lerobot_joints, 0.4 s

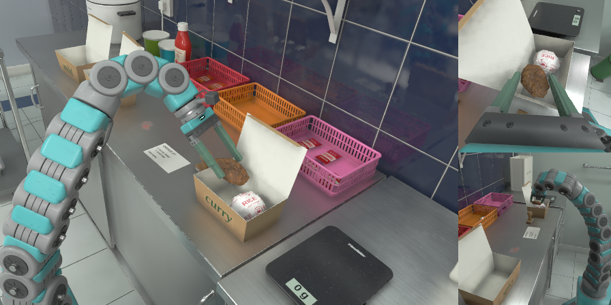R joints -42 2 10 10 103 -39 71, 506 -139 1006, 28 -65 -71, -95 -28 -13, 61. Torso joints 205. Camera 39 -673 1535, 54 62 -57, 79 -61 8
{"j1.pos": -42.1, "j2.pos": 2.2, "j3.pos": 9.6, "j4.pos": 10.3, "j5.pos": 103.2, "j6.pos": -38.8, "j7.pos": 70.9, "grip.pos": 76, "t1.pos": 205.2}

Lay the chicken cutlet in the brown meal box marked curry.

{"j1.pos": -42.9, "j2.pos": 2.2, "j3.pos": 11.1, "j4.pos": 10.3, "j5.pos": 104.3, "j6.pos": -39.5, "j7.pos": 75.8, "grip.pos": 73, "t1.pos": 205.3}
